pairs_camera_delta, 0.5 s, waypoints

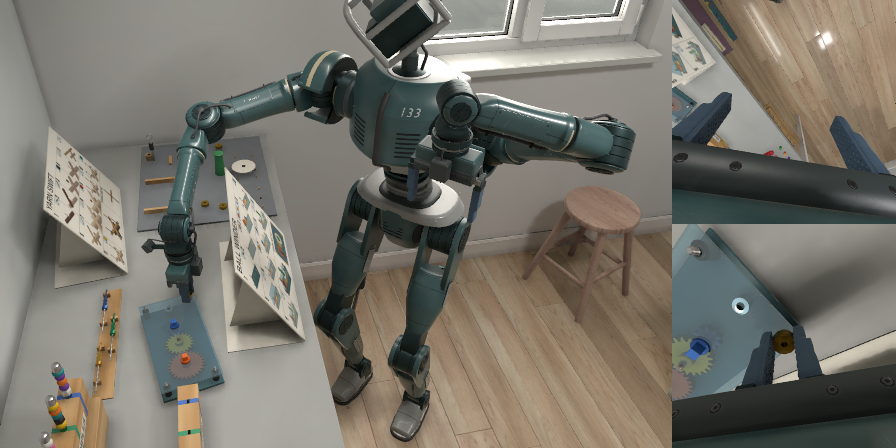R -368 173 1525, -2 78 63, 8 -62 78, 21. L 196 -37 1140, -2 78 63, 85 34 -41, 110. Base. Camera 1932, 2 -78 -63

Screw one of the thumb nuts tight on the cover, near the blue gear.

R: position x=+1 y=+0 z=+1 rotation rx=-1.0 ry=+45.2 rz=+36.5 grip=+15 | L: position x=+0 y=+0 z=+1 | base forward=+0 left=+0 turn_left=+0.0
